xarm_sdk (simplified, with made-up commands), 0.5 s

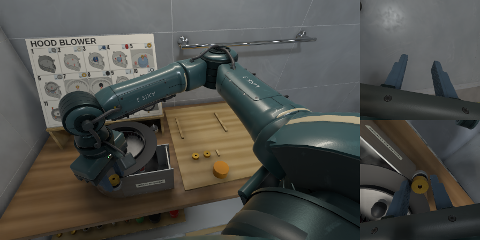R 370 -64 936, 0 1 -100, -53 85 1, 35. L -144 375 396, -42 -10 -90, -75 59 29, 41. Base. Head -40 40. Camera 95 -54 1313, 59 -49 -64, -64 -77 0
right.set_servo_cartesian([370.4, -64.3, 936.5, 179.7, 0.2, -148.2])
right.set_gripper_position(268)
left.set_servo_cartesian([-144.0, 375.0, 395.7, 162.2, -18.9, -122.5])
left.set_gripper_position(317)
base.move(0.0, 0.0, 0.0)
head.move(-39.6, 39.9)

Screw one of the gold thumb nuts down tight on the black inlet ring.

right.set_servo_cartesian([371.0, -65.1, 936.7, 179.9, 0.4, -86.3])
left.set_servo_cartesian([-144.2, 375.2, 395.7, 162.2, -18.9, -122.5])
base.move(-0.2, 0.1, 0.0)
